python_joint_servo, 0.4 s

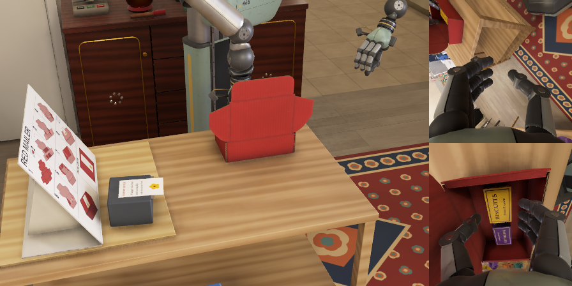R joints -46 133 19 130 -46 1 4, 394 -318 71, 1 0 -100, -87 49 -1, 67, tips 0 -45 145, 23 40 147, 0 40 147, -23 40 147. L joints 92 74 -103 117 -50 22 53, 459 210 133, 5 -64 -77, -7 76 -64, 27, tips 0 23 145, 23 -21 147, 0 -21 146, -23 -21 146. Torso joints 691. Base. Camera 1525 -1365 934, -66 55 -51, 65 76 -2
right.servo_j([-0.806, 2.314, 0.340, 2.263, -0.801, 0.025, 0.072])
right.gripper.move(0.067)
right.move_thumb(0.000, -0.045, 0.145)
right.move_index(0.023, 0.040, 0.147)
right.move_middle(0.000, 0.040, 0.147)
right.move_ring(-0.023, 0.040, 0.147)
left.servo_j([1.614, 1.284, -1.791, 2.049, -0.865, 0.386, 0.933])
left.gripper.move(0.027)
left.move_thumb(0.000, 0.023, 0.145)
left.move_index(0.023, -0.021, 0.147)
left.move_middle(0.000, -0.021, 0.146)
left.move_ring(-0.023, -0.021, 0.146)
torso.move(0.691)
base.move(0.000, 0.000, 0.000)

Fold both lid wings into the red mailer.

right.servo_j([-0.497, 2.293, 0.353, 2.370, -0.940, 0.243, 0.128])
right.gripper.move(0.066)
right.move_thumb(0.000, -0.043, 0.145)
right.move_middle(0.000, 0.041, 0.147)
right.move_ring(-0.023, 0.041, 0.147)
left.servo_j([1.614, 1.283, -1.791, 2.048, -0.865, 0.386, 0.933])
left.move_middle(0.000, -0.021, 0.147)
left.move_ring(-0.023, -0.022, 0.147)
